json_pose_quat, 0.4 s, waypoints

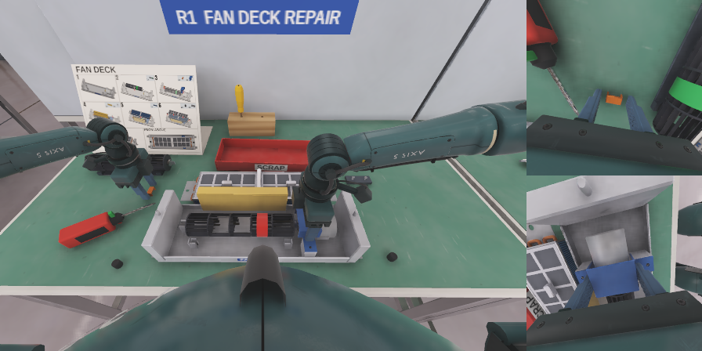R 354 -108 69, 1 -1 -100, -100 0 -1, 70. L 494 354 20, 2 -2 -100, 100 0 2, 44. Base. Head 0 47. Camera 109 0 495, 68 0 -73, 0 -100 0
{"right": {"position": [0.354, -0.108, 0.069], "rotation": [0.001, 0.709, -0.705, 0.006], "gripper": 0.070}, "left": {"position": [0.494, 0.354, 0.020], "rotation": [0.012, 0.706, 0.708, 0.000], "gripper": 0.044}, "base": [0.000, 0.000, 0.000], "head": [-0.002, 0.821]}

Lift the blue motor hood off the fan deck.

{"right": {"rotation": [0.000, 0.709, -0.705, 0.004], "gripper": 0.059}, "left": {"position": [0.494, 0.354, 0.038]}, "head": [0.001, 0.820]}
